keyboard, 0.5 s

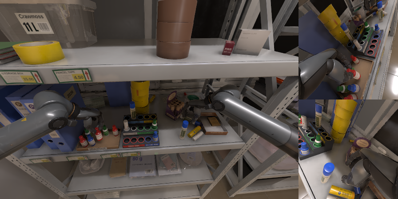R 212 430 437, -16 98 -9, -48 0 87, 35, tips 17 22 123, 26 73 125, 6 72 125, -13 40 66. L -247 418 352, -1 100 -6, -52 -6 -85, 8, tips 17 -33 123, 24 -58 124, 6 -57 125, -14 -42 56. Base. Camera 1535, 0 58 81, 100 0 0

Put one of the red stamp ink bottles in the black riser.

L> d37 r2 s37 k4 e19 l6 x8
